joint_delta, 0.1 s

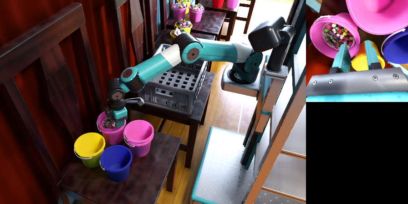R joints -46 63 55 13 61 166, 689 314 623, 8 -7 -99, -74 66 -11, 34. Torso joints 396. Camera 277 1012 1439, 25 -70 -66, -94 -34 1

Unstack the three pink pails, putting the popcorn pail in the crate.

R508528441517528492500
